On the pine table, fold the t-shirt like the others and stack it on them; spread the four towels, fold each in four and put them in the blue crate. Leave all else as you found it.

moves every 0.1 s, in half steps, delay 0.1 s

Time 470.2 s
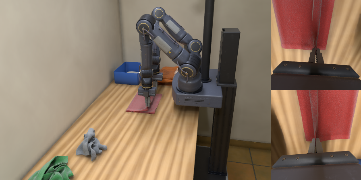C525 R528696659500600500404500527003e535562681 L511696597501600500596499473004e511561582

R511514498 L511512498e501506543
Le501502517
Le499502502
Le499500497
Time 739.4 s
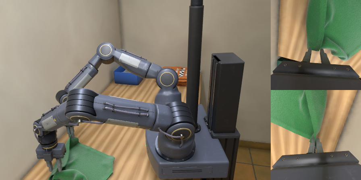C525 R405692514500600500400500502003e459589551 L402692452500600500600500498030e455591412

L499500513
L501500517
L502500516
L503500514
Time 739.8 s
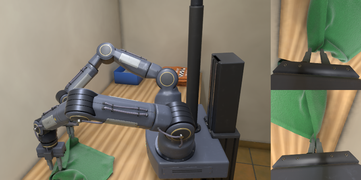C525 R405692514500600500400500502003e459589551 L402692456500600500600500498030e454592414

L503500509
L503500507
hold
hold
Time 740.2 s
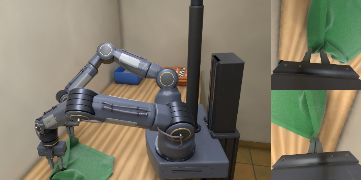C525 R405692514500600500400500502003e459589551 L402692457500600500600500498030e454592415

hold
L503498499500506500500
L503498499498514499500
L503498499497520498500
L503498502495526497500
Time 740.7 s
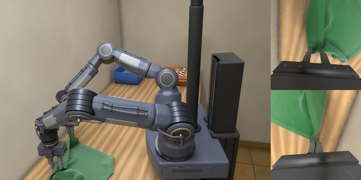C525 R405692514500600500400500502003e459589551 L402692457501600499599499489030e454592416

L504498500496532495500
L503498499494534494500
L502500497494534494500
L503500499494536494500
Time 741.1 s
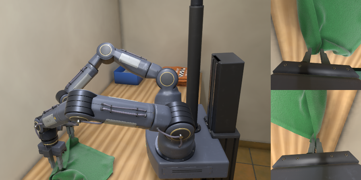C525 R405692514500600500400500502003e459589551 L402692457504600494594494467030e453594417

L504500498494536494500
L503498499494536494500
L503498499494536494500
L504498500493534493500
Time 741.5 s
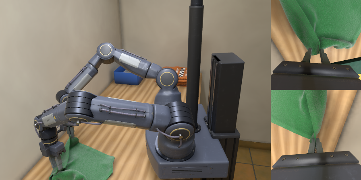C525 R405692514500600500400500502003e459589551 L403693457507599489582488444030e452596419

L504500500492534490500
L504502500492534490500
L504504498494528491500
L504506498494522491500
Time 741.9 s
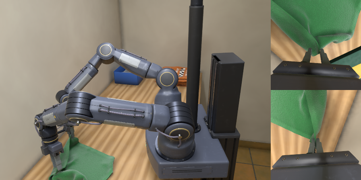C525 R405692514500600500400500502003e459589551 L403693457510598482566480428030e451598423

L504506498496514495500
L504506498498508496500
hold
hold
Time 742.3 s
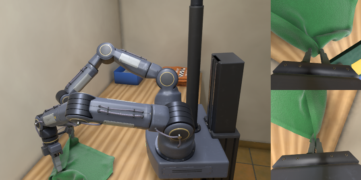C525 R405692514500600500400500502003e459589551 L403695456512597479560476424030e450600425

hold
L502498501500500500490
hold
hold
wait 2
